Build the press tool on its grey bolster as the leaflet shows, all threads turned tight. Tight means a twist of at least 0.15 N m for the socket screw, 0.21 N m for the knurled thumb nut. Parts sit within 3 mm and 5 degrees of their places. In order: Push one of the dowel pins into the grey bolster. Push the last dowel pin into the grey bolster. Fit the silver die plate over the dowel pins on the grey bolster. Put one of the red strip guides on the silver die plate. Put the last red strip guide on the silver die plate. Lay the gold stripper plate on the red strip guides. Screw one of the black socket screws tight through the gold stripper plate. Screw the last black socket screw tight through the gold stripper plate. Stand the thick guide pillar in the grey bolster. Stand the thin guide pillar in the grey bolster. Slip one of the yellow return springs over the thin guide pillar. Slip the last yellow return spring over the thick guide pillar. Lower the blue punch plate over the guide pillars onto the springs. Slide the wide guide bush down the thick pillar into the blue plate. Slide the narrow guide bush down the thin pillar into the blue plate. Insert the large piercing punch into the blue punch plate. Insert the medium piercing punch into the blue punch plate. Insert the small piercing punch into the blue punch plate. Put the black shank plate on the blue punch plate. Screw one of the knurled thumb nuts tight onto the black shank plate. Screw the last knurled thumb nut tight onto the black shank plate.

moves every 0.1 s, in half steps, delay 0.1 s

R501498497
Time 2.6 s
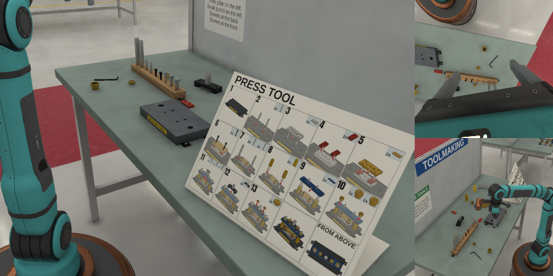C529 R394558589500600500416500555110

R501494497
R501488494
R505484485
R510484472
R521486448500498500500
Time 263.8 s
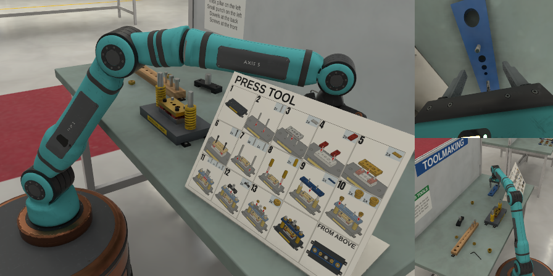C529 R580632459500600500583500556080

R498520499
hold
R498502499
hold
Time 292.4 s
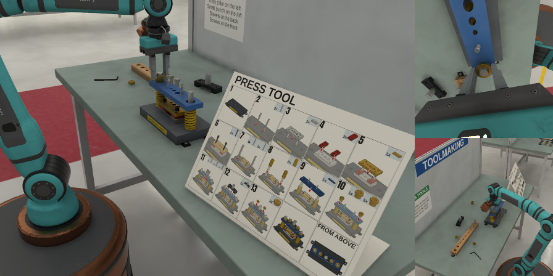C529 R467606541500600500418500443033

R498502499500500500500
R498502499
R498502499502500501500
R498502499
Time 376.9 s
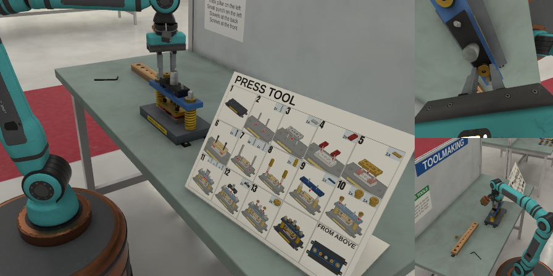C529 R473601532500600500405500470026

R500498500500608500500
R500498498500632500500
R500498498500644500500
R500498498500648500500
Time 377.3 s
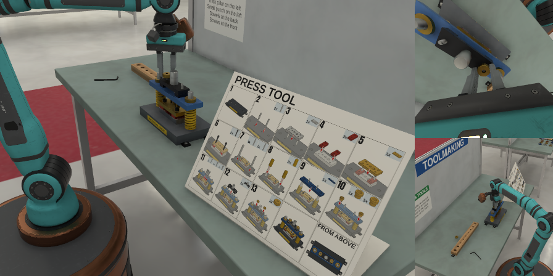C529 R474601532500600500402500521026

R499498498500650500500
R500498497500652500500
R500498497500648500500
R499498497500622500500
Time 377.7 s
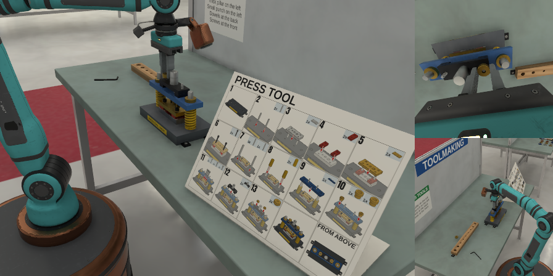C529 R474601532500600500450500586026

R499498497500592500500
R500498498500568500500
R500498498500556500500
R500498498500552500500
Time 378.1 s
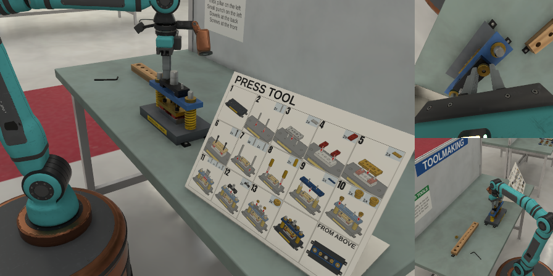C529 R474601532500600500506500600026

R500498498500552500500
R500498498500574500500
R499498498500602500500
R499498498500604500500
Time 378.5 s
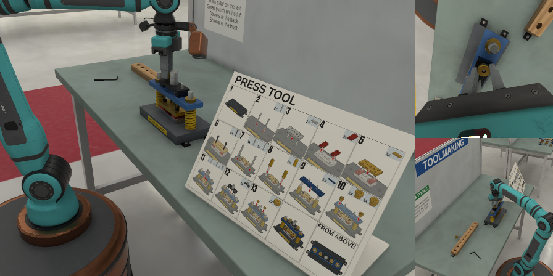C529 R474601532500600500537500593026

R499498498500588500500
R499498498500568500500
R499498499500556500500
R498498499500550500500
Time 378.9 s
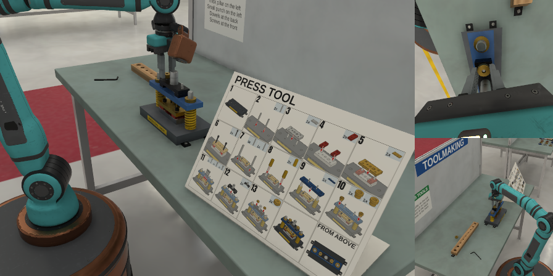C529 R474601532500600500578500562026

R499498497500550500500
R499498497500572500500
R499498497500602500500
R499498497500628500500
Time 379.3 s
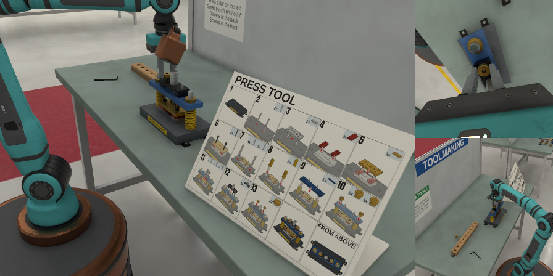C529 R474601532500600500593500536026

R498498498500642500500
R498498498500648500500
R498498498500650500500
R497498499500650500500
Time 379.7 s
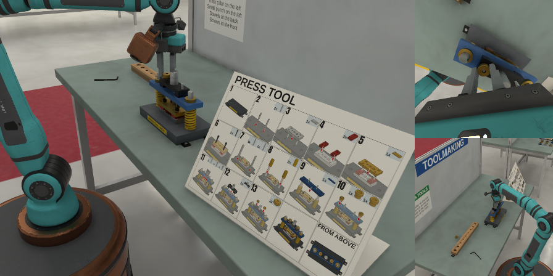C529 R473601532500600500593500464026

R497498499500650500500
R499498499500618500500
R498498499500572500500
hold
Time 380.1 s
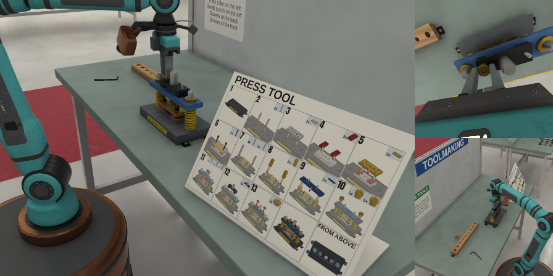C529 R473601532500600500539500408026

R499498497500512500500
hold
hold
hold
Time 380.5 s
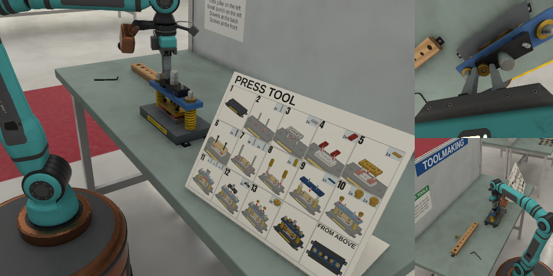C529 R473601532500600500525500403026

R500498498500498500510
R500498498500490500508
R500498500500454500500
R500500500500410500500
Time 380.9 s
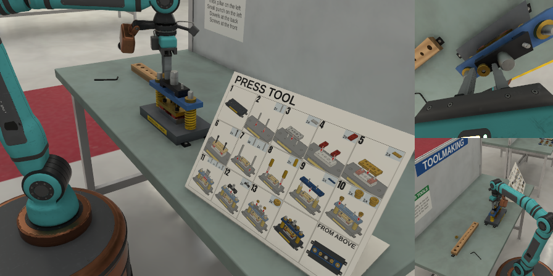C529 R473601532500600500526500403035

R498498499500378500500
R498498499500362500500
R498498499500358500500
R497498500500356500500
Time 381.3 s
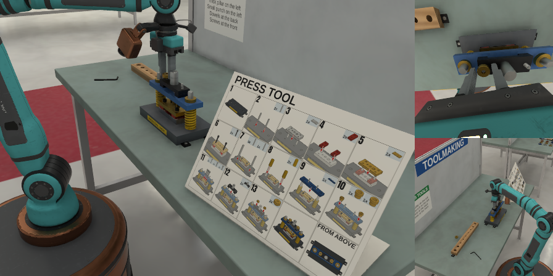C529 R474601532500600500574500432034

R497498499500356500500
R497498499500356500500
R498498498500356498500
R498498498500354498500
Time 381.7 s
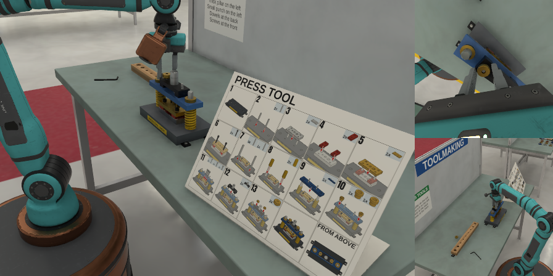C529 R474601532499600500600501505034

R498498499501354498500
R498498499500354500500
R498498499500356500500
R497498500500356500500
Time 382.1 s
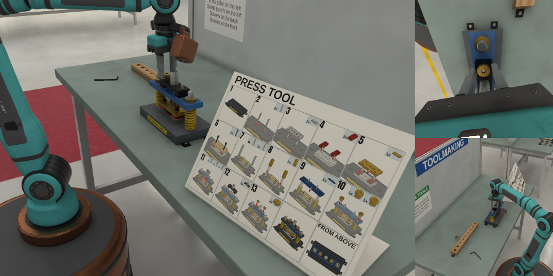C529 R474602532500600500565500576034

R497498499502356499500
R497498499502356499500
R498498498502356500500
R498498498500354500500
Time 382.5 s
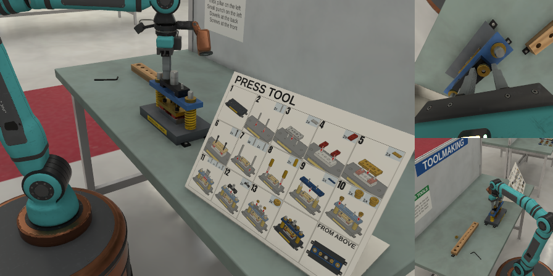C529 R474602532500600500491500600034

R498498499500354500500
R498498499500354500500
R498498499500356500500
R498498497500356500500
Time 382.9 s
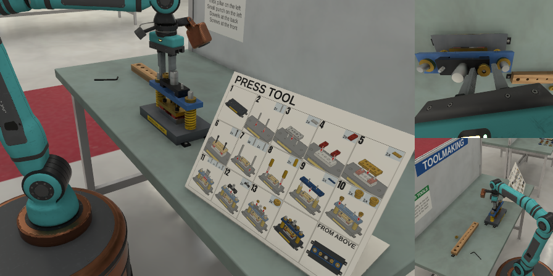C529 R474602532500600500422500562034

R497498499501356502500
R498498499501356502500
R498498500502356502500
R498498500502356500500
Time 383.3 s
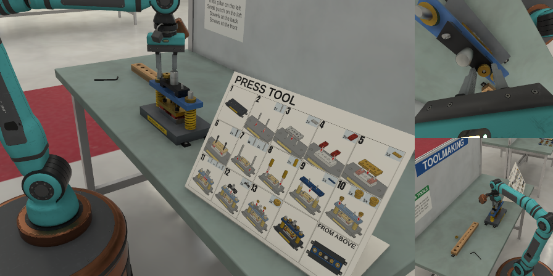C529 R474602532500600500401500487034

R498498499500354500500
R498498499500354500500
R499498499500356500480
R499498498500384500500
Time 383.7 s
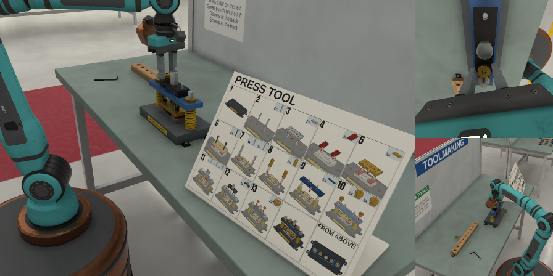C529 R474602532500600500441500419034

R497498499500428500500
R498498499500494500500
R498498498500560500500
R498498498500608500500
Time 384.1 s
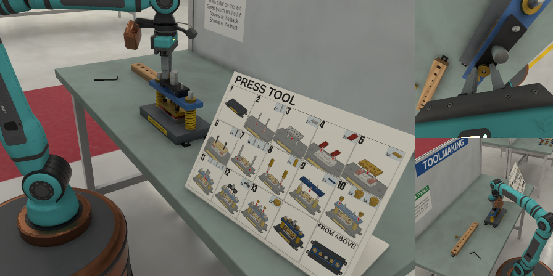C529 R474602532500600500484500401027

R498498499500632500500
R499498498500642500500
R499498498500644500500
R499498499500644500500
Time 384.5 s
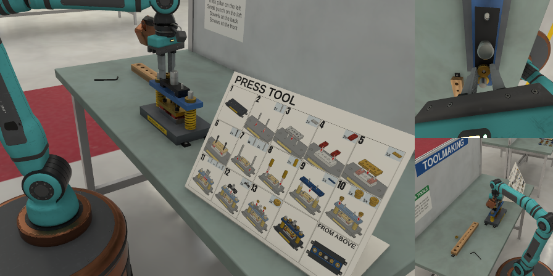C529 R474602532500600500428500431027

R498498499500644500500
R498498499500644500500
R498498500500646500500
R498498498500638500500
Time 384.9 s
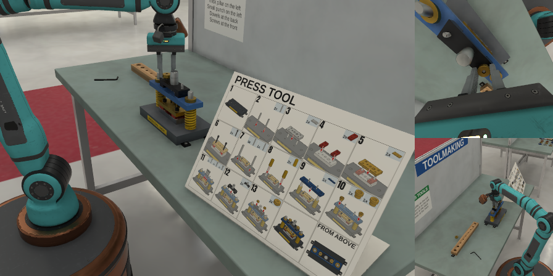C529 R473602532500600500400500503027

R500498498500612500500
R499498498500584500500
R499498498500564500500
R499498498500554500500
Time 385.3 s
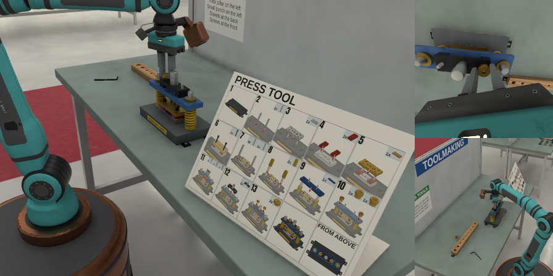C529 R473602532500600500423500564027

R499498499500550500500
R498498499500552500500
R498498499500576500500
R498498499500604500500
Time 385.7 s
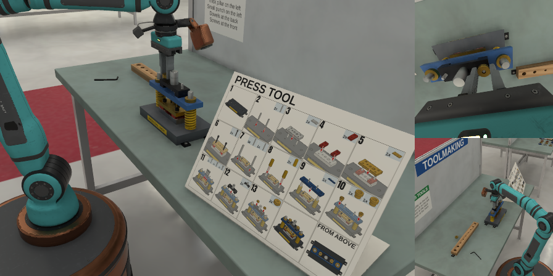C529 R473602532500600500446500584027

R498498499500626500500
R499498497500638500500
R500498498500642500500
R500498498500644500500
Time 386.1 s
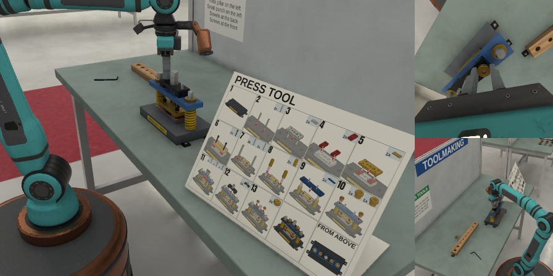C529 R473602532500600500505500600027

R500498498500646500500
R499498498500646500500
R499498498500646500500
R498498499500644500500
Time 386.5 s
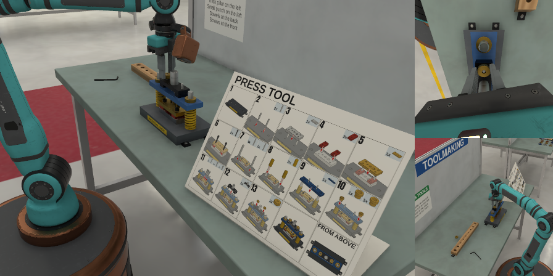C529 R473602532500600500576500565027

R499498497500644500500
R499498497500644500500
R498498498500646500500
R500498498500646500500
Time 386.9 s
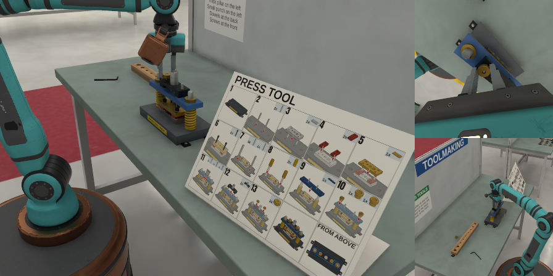C529 R473602532500600500600500491027

R499498498500644500500
R499498498500644500500
R499498498500634500500
R498498499500596500500
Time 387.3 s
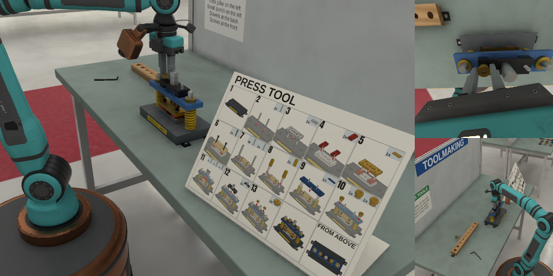C529 R474602532500600500563500422027

R498498499500554500500
hold
hold
hold
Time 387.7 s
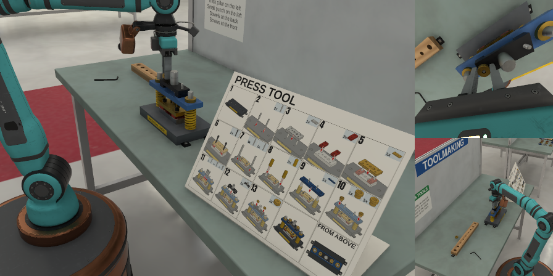C529 R474602532500600500526500403027

hold
R499498498500498500510
R499498498500490500508
R499498498500454500500
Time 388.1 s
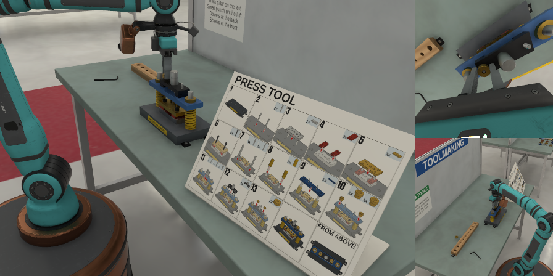C529 R474602532500600500526500403036

R499498498500412500500
R498498499500378500500
R498498499500362500500
R498498499500358500500
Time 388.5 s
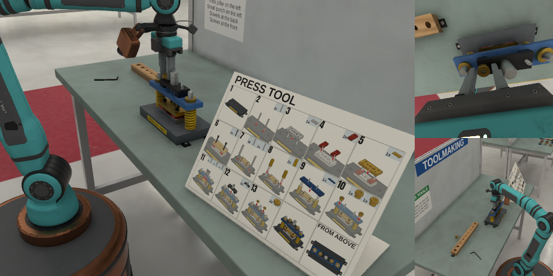C529 R474602532500600500567500425035

R499498499499356499500
R497498499499356498500
R497498499499354498500
R498498500500356500500
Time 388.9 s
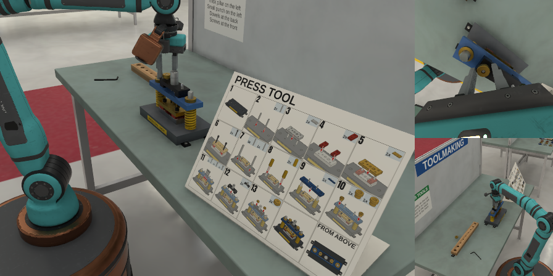C529 R474602532500600500600500496035

R498498500500356500500
R498498499500356500500
R496498498501354498500
R497498498501354498500
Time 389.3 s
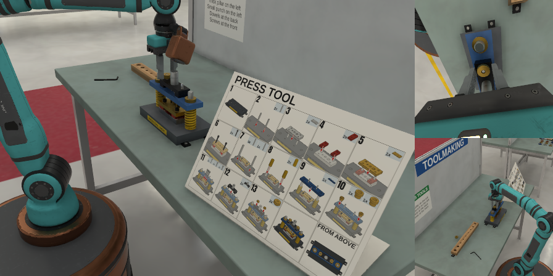C529 R474602532500600500573501569035

R499498498502356499500
R497498499500356500500
R497498499500356500500
R498498498500354500500
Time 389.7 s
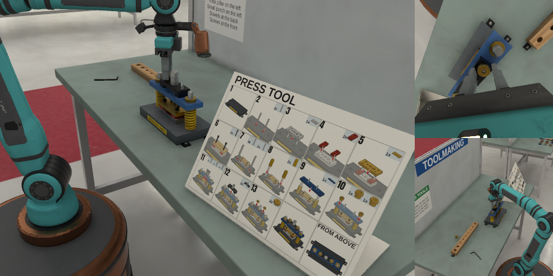C529 R474602532500600500501500600035

R498498498502354500500
R498498499502356501500
R498498499500356500500
R498498499501356498500
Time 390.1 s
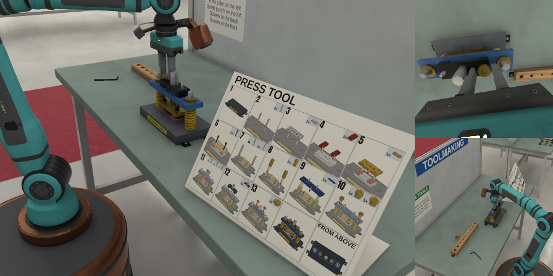C529 R474602532500600500428500570035

R497498500502356499500
R497498499500356500500
R498498499500354500500
R498498498500354500500
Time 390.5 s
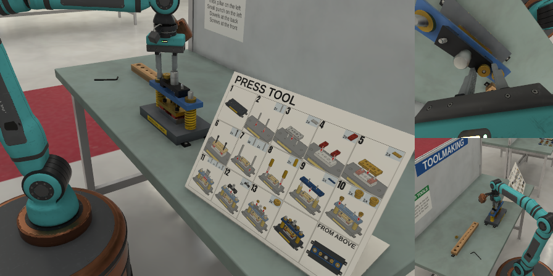C529 R474602532500600500400500497035

R498498498500354502500
R498498499499356502500
R498498499499356502500
R499498499500356500480
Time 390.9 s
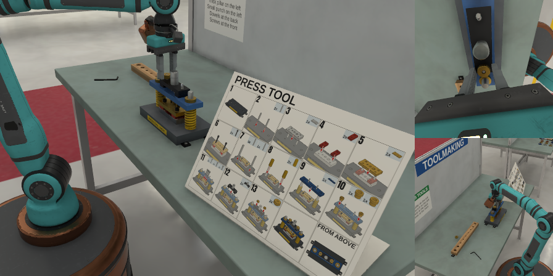C529 R474602532500600500433500426035

R499498498500384500500
R497498499500428500500
R498498499500496500500
R498498498500560500500
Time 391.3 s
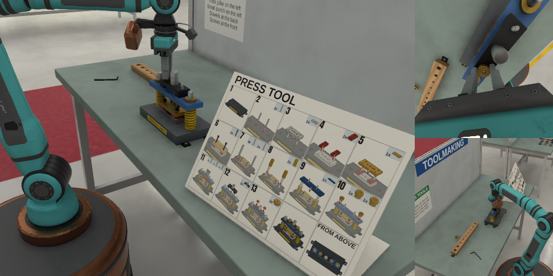C529 R474602532500600500485500401027

R498498498500608500500
R498498499500632500500
R497498499500640500500
R497498499500644500500
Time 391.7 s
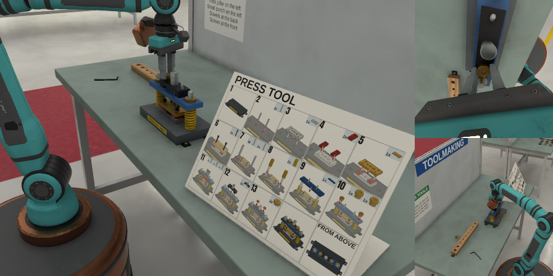C529 R474602532500600500435500424027

R499498499500644500500
R498498499500644500500
R498498499500644500500
R498498500500646500500
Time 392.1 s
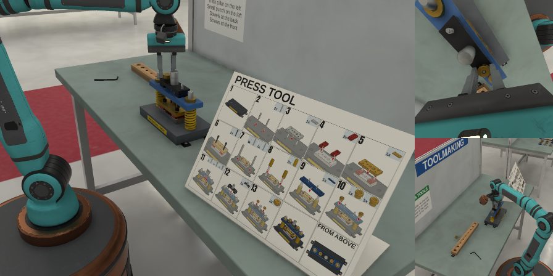C529 R473602532500600500400500493027

R498498500500646500500
R500498500500646500500
R500498500500644500500
R499498498500644500500
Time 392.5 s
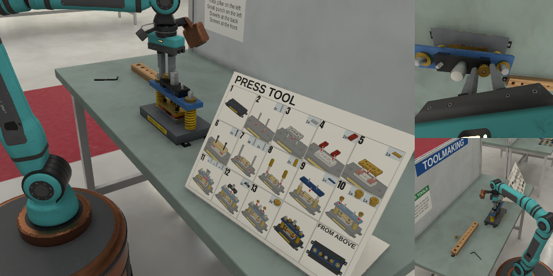C529 R473602532500600500426500567027

R499498499500644500500
R498498499500646500500
R501498498500646500500
R500498498500646500500
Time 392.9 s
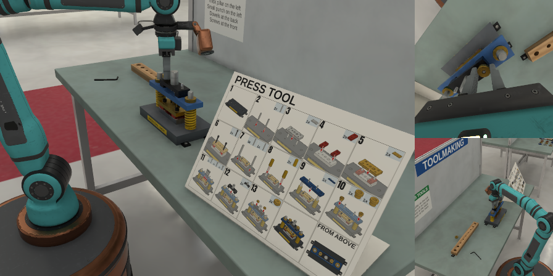C529 R473602532500600500497500600027

R500498498500644500500
R499498498499644498500
R499498498499644498500
R499498498500646500500
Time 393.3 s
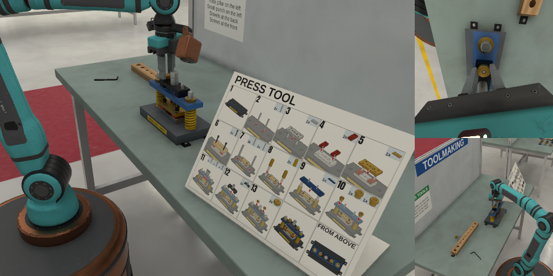C529 R473602532500600500570500572027

R500498497500646500500
R499498497500646500500
R499498498500644500500
R498498498500644500500
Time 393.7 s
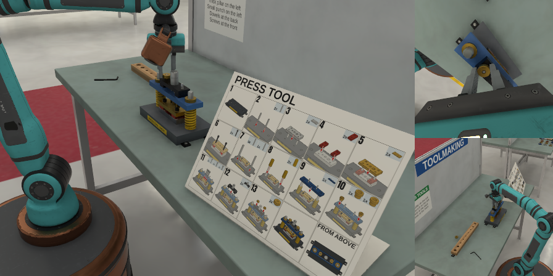C529 R473602532500600500600500499027

R500498498500644500500
R499498498500644500500
R499498498500646500500
R499498498500632500500
